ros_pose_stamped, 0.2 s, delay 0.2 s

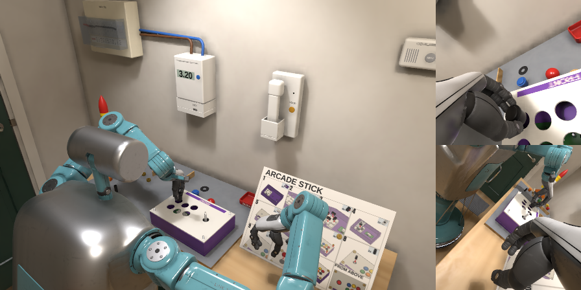R 381 -391 144, 0 0 -100, 6 100 0, 38, tips 16 20 124, 24 73 125, 7 73 125. L 459 35 112, 0 0 -100, -89 -46 0, 26, tips 15 -27 125, 24 -69 125, 6 -68 125. Base. Camera -244 -684 842, 71 53 -46, 59 -81 -1
right_pose: {position: {x: 0.3807, y: -0.3914, z: 0.1435}, orientation: {x: -0.032, y: -0.999, z: -0.002, w: 0.002}}
right_gripper: {position: 0.0375}
right_thumb: {thumb_x: 0.0157, thumb_y: 0.0204, thumb_z: 0.1240}
right_index: {index_x: 0.0237, index_y: 0.0725, index_z: 0.1248}
right_middle: {middle_x: 0.0066, middle_y: 0.0734, middle_z: 0.1250}
left_pose: {position: {x: 0.4588, y: 0.0346, z: 0.1124}, orientation: {x: -0.855, y: 0.519, z: -0.001, w: 0.001}}
left_gripper: {position: 0.0264}
left_thumb: {thumb_x: 0.0151, thumb_y: -0.0271, thumb_z: 0.1246}
left_index: {index_x: 0.0241, index_y: -0.0688, index_z: 0.1254}
left_middle: {middle_x: 0.0063, middle_y: -0.0684, middle_z: 0.1252}
base: {forward: 0.0000, left: 0.0000, turn_left: 0.000}

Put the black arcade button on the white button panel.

right_pose: {position: {x: 0.3808, y: -0.3914, z: 0.1435}, orientation: {x: -0.032, y: -0.999, z: -0.002, w: 0.002}}
right_gripper: {position: 0.0372}
right_thumb: {thumb_x: 0.0156, thumb_y: 0.0205, thumb_z: 0.1240}
right_index: {index_x: 0.0237, index_y: 0.0721, index_z: 0.1248}
right_middle: {middle_x: 0.0065, middle_y: 0.0735, middle_z: 0.1250}
left_pose: {position: {x: 0.4581, y: 0.0333, z: 0.1087}, orientation: {x: -0.855, y: 0.519, z: 0.000, w: 0.001}}
left_gripper: {position: 0.0115}
left_thumb: {thumb_x: 0.0159, thumb_y: -0.0396, thumb_z: 0.1215}
left_index: {index_x: 0.0230, index_y: -0.0616, index_z: 0.1238}
left_middle: {middle_x: 0.0062, middle_y: -0.0622, middle_z: 0.1233}
